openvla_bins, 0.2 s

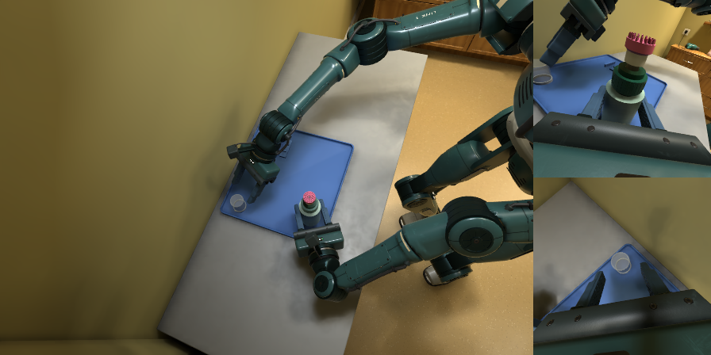R -60 32 899, -39 71 59, -60 -68 42, 62. L 110 77 865, -15 -77 63, 98 -22 -4, 52. Base. Camera 886, -13 -42 -90

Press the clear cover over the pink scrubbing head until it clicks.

128 128 128 128 128 128 145 128 128 128 128 128 128 98 128 128 128
